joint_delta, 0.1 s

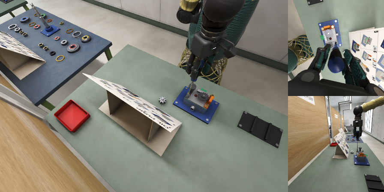R joints 161 -8 14 87 2 -73 145, 723 -21 275, 0 0 -100, 77 -64 0, 42. Torso joints 408. Base. Camera 1113 -21 674, -44 -29 -85, -43 90 -8

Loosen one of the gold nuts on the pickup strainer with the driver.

R500502501501498501496460 B500500500
